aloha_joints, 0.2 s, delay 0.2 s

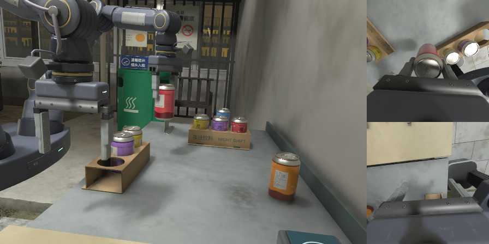R joints 24 16 13 94 -25 68 -88, 439 -362 982, 0 0 -100, -100 8 0, 106. L joints -21 41 5 65 -22 84 -10, 539 62 1042, 0 0 -100, -64 -77 0, 65. Torso joints 479. Base. Camera 654 -803 1142, -5 98 -21, 100 7 6
[-0.367, 0.710, 0.094, 1.129, -0.382, 1.466, -0.175, 0.59, 0.421, 0.283, 0.229, 1.634, -0.436, 1.190, -1.542, 0.96, 0.479, 0.000, 0.000, 0.000]

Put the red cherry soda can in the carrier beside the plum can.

[-0.531, 0.759, 0.140, 1.154, -0.378, 1.461, -0.076, 0.54, 0.421, 0.283, 0.229, 1.634, -0.436, 1.189, -1.543, 0.96, 0.479, 0.000, 0.000, 0.000]
